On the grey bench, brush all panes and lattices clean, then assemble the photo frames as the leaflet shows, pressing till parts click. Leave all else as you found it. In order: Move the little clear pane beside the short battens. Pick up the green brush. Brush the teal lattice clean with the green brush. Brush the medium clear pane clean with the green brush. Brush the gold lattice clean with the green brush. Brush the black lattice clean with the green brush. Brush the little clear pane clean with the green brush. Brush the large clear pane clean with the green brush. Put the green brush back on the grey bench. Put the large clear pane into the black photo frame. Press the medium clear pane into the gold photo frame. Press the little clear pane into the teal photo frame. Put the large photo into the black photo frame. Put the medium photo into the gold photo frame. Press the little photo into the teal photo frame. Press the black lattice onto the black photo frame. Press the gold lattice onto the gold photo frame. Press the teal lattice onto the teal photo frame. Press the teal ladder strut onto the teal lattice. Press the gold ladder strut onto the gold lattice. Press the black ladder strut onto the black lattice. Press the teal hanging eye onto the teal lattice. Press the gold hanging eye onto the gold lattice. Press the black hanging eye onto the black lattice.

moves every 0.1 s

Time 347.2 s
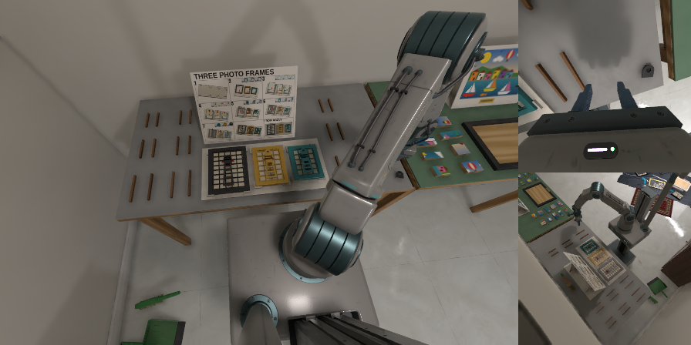C561 R621683362500600500598500480046e573554341 E494562

R558509490500505499500e532526498
R551509491501504499500e528524497
R542508492501503499500e524521496
R525505496500502500500e514513497
hold
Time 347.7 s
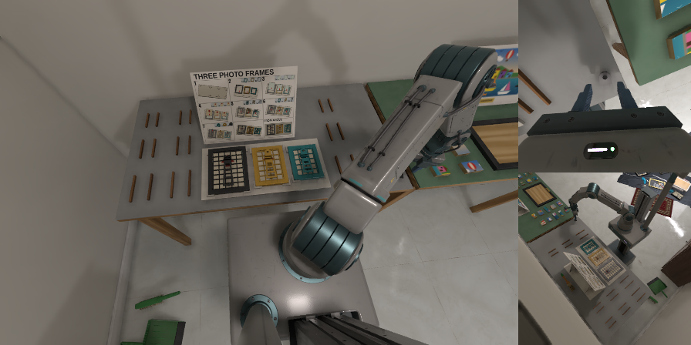C561 R644687358500600500597500474046e586565339 E494562

hold
hold
hold
hold
hold
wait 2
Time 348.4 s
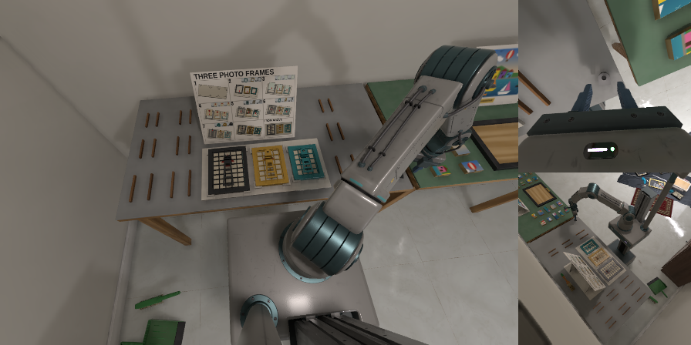C561 R645687358500600500596500474046e587565339 E494562

R500510501500498500500
R500520503500496500500
R500525503500495500500
R500521502
R500517500500498499500
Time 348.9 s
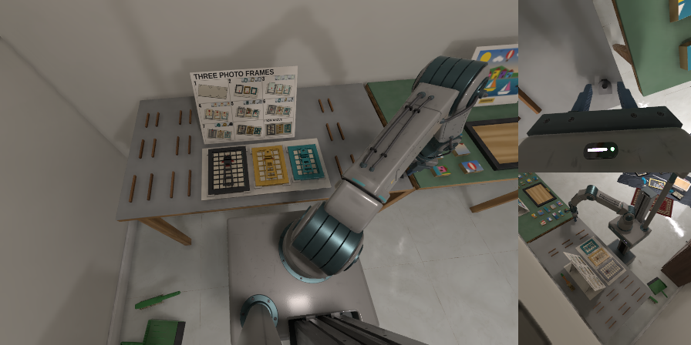C561 R645696359500600500598500479046e590571340 E494562

R500513500
R500508500
hold
hold
R500500500501500500460
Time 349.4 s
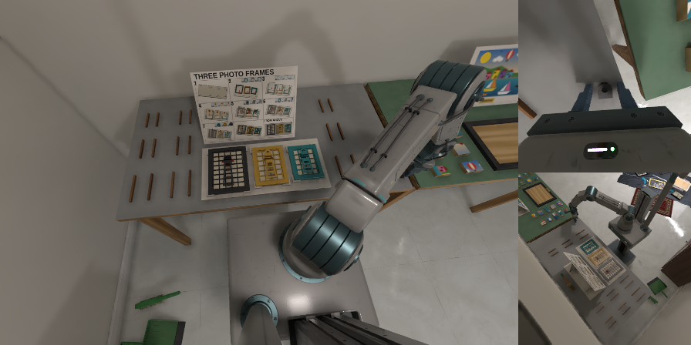C561 R645699359501600500598499480046e591573341 E494562

R500500500500500500460
R500500500500500500465
hold
R500498500
R500489500
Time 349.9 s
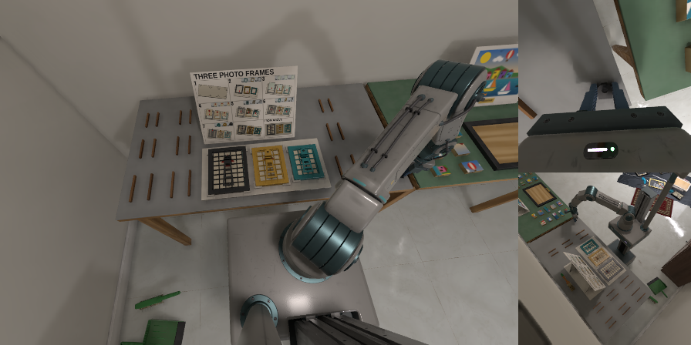C561 R645699359501600500598499480027e591573341 E494562

R500479500
R500473500
R499474499
R499484500
R500494500
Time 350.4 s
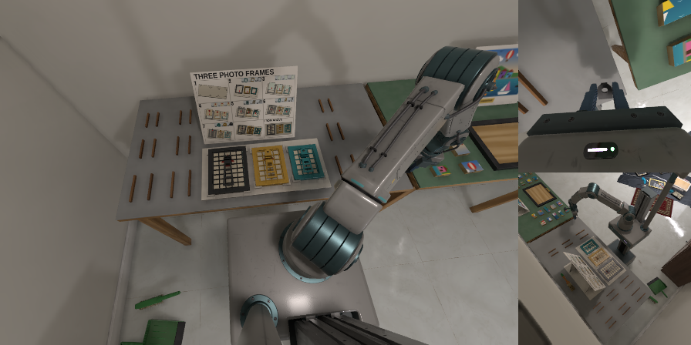C561 R645688360501600500598499480027e588565339 E494562

R500500500
hold
R495499501
R475497507500499500500
R451494514500497500500
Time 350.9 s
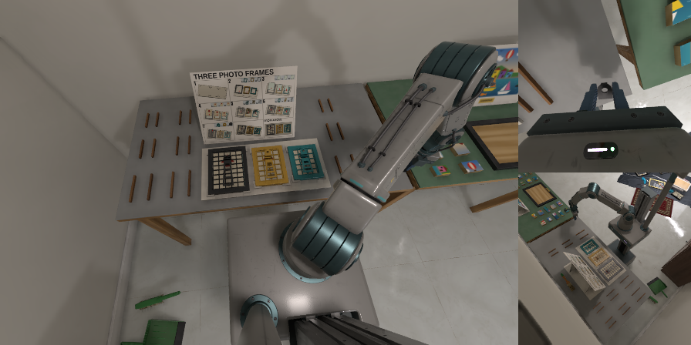C561 R638687361501600500598499481027e585564339 E494562

R437492517500497500500e462476511
R435493516500497500500e460478511
R437494515500497501500
R437494515500496501500
R436495514500497500500
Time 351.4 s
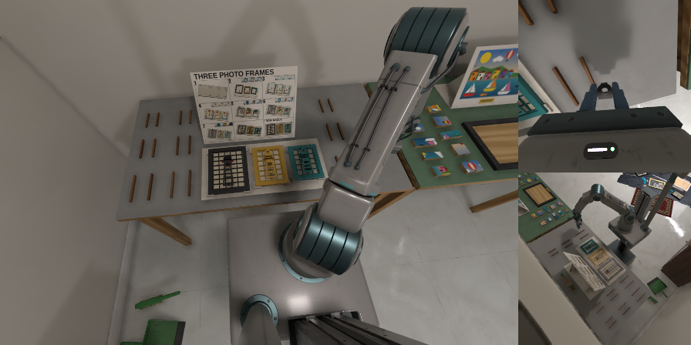C561 R605684369500600500599500487027e566552344 E494562

R435496513500497500500
R434497512500497501500
R435497512500496501500
R435497511500496500500
R435498510500497500500e454494503
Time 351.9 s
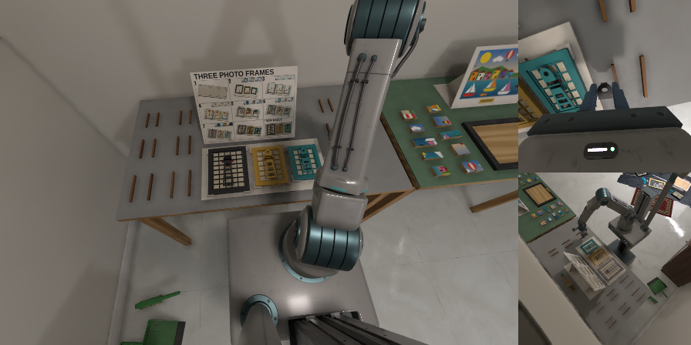C561 R571682375501600501600499493027e546546345 E494562

R434499509500497500500
R434499509500497500500
R435500508500496501500
R435500507500496501500
R435501506500497501500
